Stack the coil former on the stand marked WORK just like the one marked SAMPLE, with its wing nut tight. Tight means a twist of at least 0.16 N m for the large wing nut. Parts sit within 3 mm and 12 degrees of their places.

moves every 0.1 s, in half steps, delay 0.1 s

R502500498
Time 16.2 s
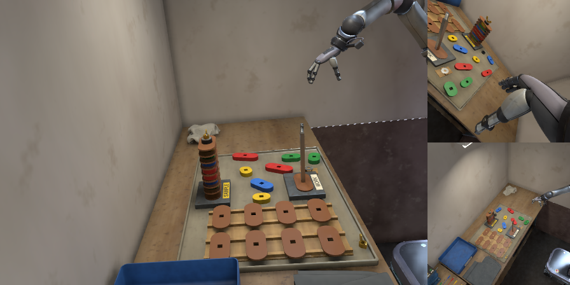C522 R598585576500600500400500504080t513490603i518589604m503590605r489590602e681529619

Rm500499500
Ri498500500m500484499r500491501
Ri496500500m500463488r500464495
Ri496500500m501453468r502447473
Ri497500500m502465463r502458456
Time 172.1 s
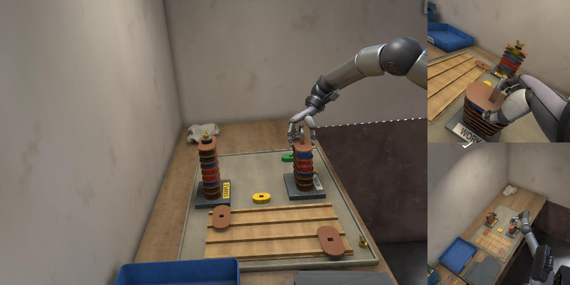C522 R561616510497589455400499506032t513509605i513569606m505538554r492536548e612549468

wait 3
Rt500506500i500495500
R500496500t500502500i500498500
Rt500499500i500501500
R502492502t500498500i500502500
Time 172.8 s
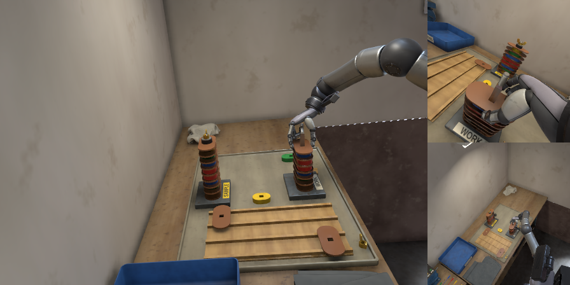C522 R561617510497589455400499506033t513508605i513570606m505538554r492536548e612549468

R504482520500502500500t500497500i500503500
R506470544500506500500t500497500i500503500
R506468564502520498500m500500502r500499501
R508472572504534498500t500498500i500502500m500499504r500499504e506510520
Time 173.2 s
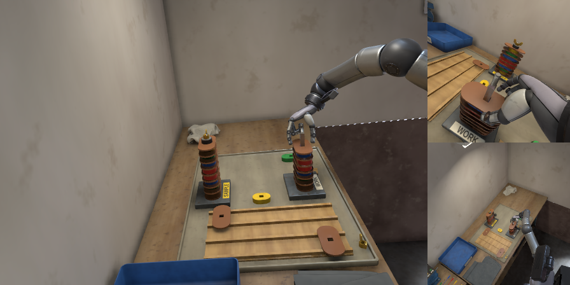C522 R561614514496589455400499508037t513505605i513573606m505538554r492536548e613550470

R508482572504544496500m500500505r500499505
R508490568504550496500m500500505r500499505
R508500564504552496500m500500504
R507506560504552496500r500500502
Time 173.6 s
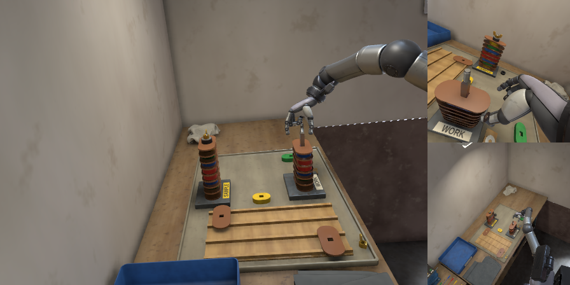C522 R562612525488590458405501530039t513504605i513575606m505537560r492534554e614551472

R507510556506552495500r500500501
R505512554506552495500
R506516550506552495500e483512487
R506518550504552496500e481516488
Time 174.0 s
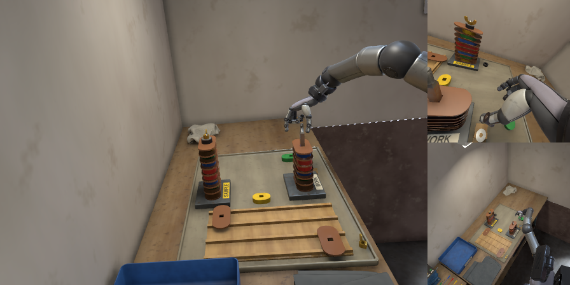C522 R563614535479591465417503556040t513504605i513575606m505537562r492534555e613551471

R506520548504552496500e477522486
R504522546504552496500e479522488
R506526544506552495500e477526486
R506528542506552495500
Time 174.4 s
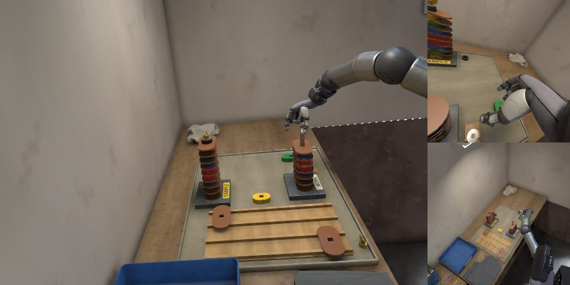C522 R563617543473593473436504577039t513504605i513575606m505537562r492534555e610554469

R506530540506552495500
R504532540504552496500
R503536538504552496500
R503540538504552496500
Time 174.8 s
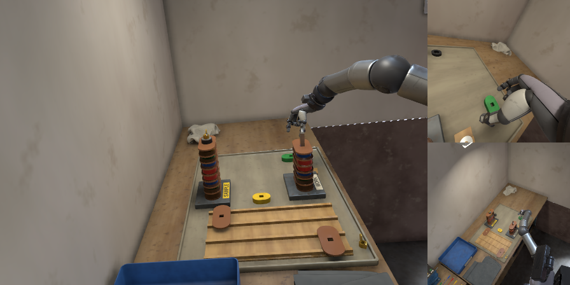C522 R564622550469594484461503592039t513504605i513575606m505537562r492534555e606559467

R503544536506552495500
R503548536506552495500
R503554534506552495500
R503562534504550496500
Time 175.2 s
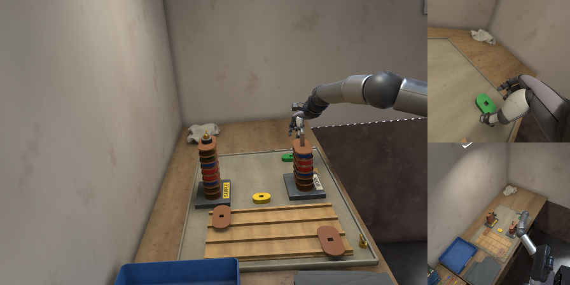C522 R564630556469595495488502599039t513504605i513575606m505537562r492534555e602567466

R503564530504540496500
R504562526502528498500
R503544516
hold
